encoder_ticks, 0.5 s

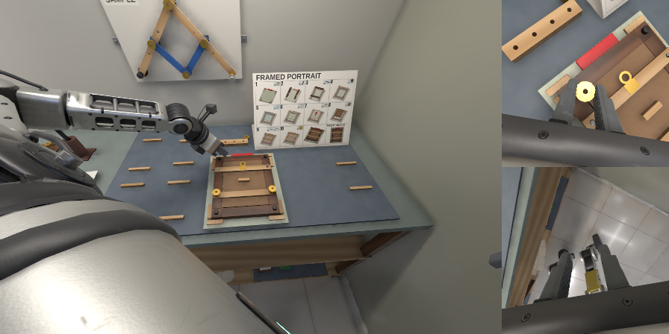R joints 97 61 -93 119 -85 92 -109, 382 -237 230, 0 0 -100, -22 -97 0, 36. L joints 16 87 -42 112 63 -37 24, 424 400 93, 52 -10 -85, -19 -98 -1, 22. Torso joints 454. Base. Head 36 48. Camera 104 46 526, 54 39 -74, 58 -81 0
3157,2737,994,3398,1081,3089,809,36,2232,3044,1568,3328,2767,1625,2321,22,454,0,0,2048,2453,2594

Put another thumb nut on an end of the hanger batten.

3157,2737,994,3399,1081,3089,809,36,2179,3140,1497,3419,2661,1751,2431,0,454,0,0,2048,2452,2594
